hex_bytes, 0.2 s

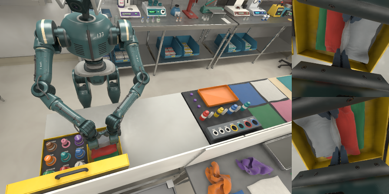R -180 913 333, 10 99 -7, 33 -10 -94, 4. L -90 911 363, -3 99 -13, -31 11 95, 4. Base. Camera 961, 10 77 63, 99 -13 0

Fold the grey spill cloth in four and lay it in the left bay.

8038007E5800800800D178037FF7E6800800800D03800800800
